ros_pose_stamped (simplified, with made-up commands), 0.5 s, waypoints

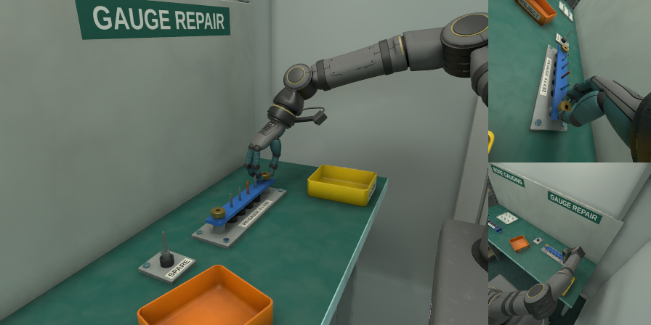R 525 -76 854, 0 -1 -100, 49 87 0, 18, tips 13 24 104, 20 55 105, 5 55 104. Base. Camera 199 552 1142, 48 -80 -35, -86 -51 -3
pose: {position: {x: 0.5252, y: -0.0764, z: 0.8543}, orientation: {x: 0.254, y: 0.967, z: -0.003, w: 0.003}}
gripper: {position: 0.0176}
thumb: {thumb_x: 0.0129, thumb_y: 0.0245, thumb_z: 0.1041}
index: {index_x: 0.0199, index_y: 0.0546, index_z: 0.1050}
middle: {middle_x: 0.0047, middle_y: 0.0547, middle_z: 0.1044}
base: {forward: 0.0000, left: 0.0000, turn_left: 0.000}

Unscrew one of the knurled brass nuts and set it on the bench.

pose: {position: {x: 0.5251, y: -0.0749, z: 0.8549}, orientation: {x: -0.240, y: 0.971, z: 0.000, w: -0.002}}
gripper: {position: 0.0040}
thumb: {thumb_x: 0.0114, thumb_y: 0.0315, thumb_z: 0.1022}
index: {index_x: 0.0190, index_y: 0.0501, index_z: 0.1035}
middle: {middle_x: 0.0057, middle_y: 0.0530, middle_z: 0.1037}
